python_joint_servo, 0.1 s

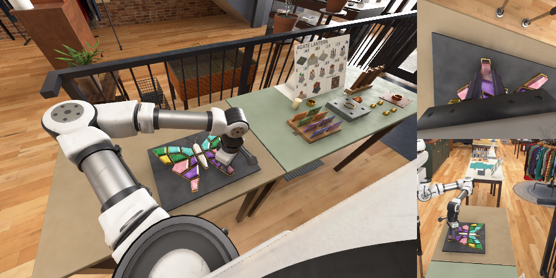R joints -27 101 93 135 84 80 42, 496 -221 51, -1 0 -100, -50 86 0, 23. Torso joints 626. Base. Camera 241 -31 573, 59 -26 -76, -40 -92 0
arm.servo_j([-0.469, 1.758, 1.623, 2.361, 1.467, 1.400, 0.737])
arm.gripper.move(0.023)
torso.move(0.626)
base.move(0.000, 0.000, 0.000)

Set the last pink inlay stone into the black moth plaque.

arm.servo_j([-0.467, 1.755, 1.629, 2.359, 1.474, 1.398, 0.741])
arm.gripper.move(0.011)
